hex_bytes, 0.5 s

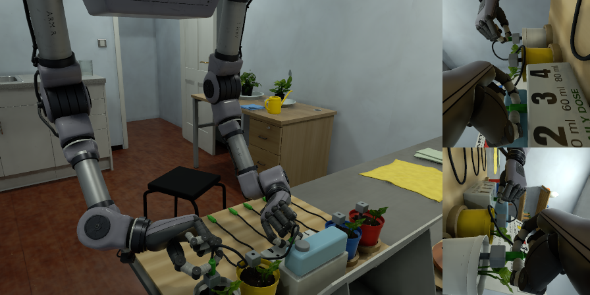R -3 402 496, 73 44 -52, 67 -35 65, 1, tips 11 33 108, 22 54 109, 5 45 63, -12 43 56, -28 40 50. L 168 443 622, 47 43 -77, 69 35 63, 1, tips 12 -33 107, 22 -54 109, 5 -45 63, -12 -43 56, -28 -40 51. Base. Camera 541, 0 32 95, 100 -1 0

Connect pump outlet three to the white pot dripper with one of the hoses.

7B483A6F58518C2823EF57E579280E80886C81A8008008008008008008008008007A27D26F27BA8CA801EF77E386E81380879481A800800800800800800800800800800800800
